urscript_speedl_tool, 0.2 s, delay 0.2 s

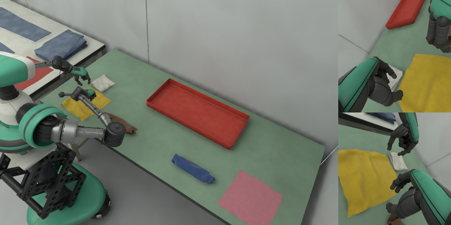R -465 1162 1079, 5 100 5, 0 -5 100, 32, tips 15 23 125, 24 70 125, 6 70 125, -10 40 66, -21 39 59. L -521 1154 1240, 5 100 5, -95 6 -29, 18, tips 15 -24 124, 15 -70 125, 6 -44 74, -10 -40 66, -21 -39 60. Base. Camera 1274, 2 76 65, 100 -3 0

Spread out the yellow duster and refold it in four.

speedl(in_tool([-0.016, 0.029, 0.005, 0.08, 0.01, 0.46]), a=5) # right
rq_move(170) # right
set_thumb([0.000, 0.000, 0.000]) # right
set_index([0.000, 0.000, 0.000]) # right
set_middle([0.000, 0.000, 0.000]) # right
set_ring([0.000, 0.000, 0.000]) # right
set_little([0.000, 0.000, 0.000]) # right
speedl(in_tool([-0.038, 0.064, 0.011, -0.05, 0.01, -0.48]), a=5) # left
rq_move(207) # left
set_thumb([0.000, 0.000, 0.000]) # left
set_index([0.000, 0.000, 0.000]) # left
set_middle([0.000, 0.000, 0.000]) # left
set_ring([0.000, 0.000, 0.000]) # left
set_little([0.000, 0.000, 0.000]) # left
set_base([0.000, 0.000, 0.00])
